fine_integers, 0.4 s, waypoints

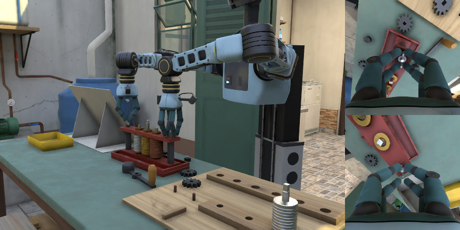R 559 -61 163, 0 0 -100, 99 -14 0, 4, tips 19 -9 130, 19 11 130, -19 11 131, -19 -10 131. L 452 165 142, 0 0 -100, 66 75 0, 4, tips 19 11 130, 19 -10 131, -19 -12 131, -19 10 131. Base. Camera 781 1183 363, -31 -94 -15, -95 31 0
55913,-6098,16345,-23710,-20607,-27,442,1859,-919,13004,1857,1144,13041,-1857,1054,13081,-1857,-1013,13072,45224,16495,14176,11059,29387,55,424,1862,1069,13003,1857,-976,13073,-1857,-1162,13113,-1857,960,13070,0,0,0

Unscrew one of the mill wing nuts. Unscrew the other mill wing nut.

55883,-6088,16326,-30684,-6671,-22,720,1859,-1168,13115,1857,1107,13067,-1857,1130,13080,-1857,-1240,13138,45216,16487,16133,5802,30867,16,313,1862,871,13000,1857,-988,13070,-1857,-1008,13068,-1857,972,13066,79,-55,-2
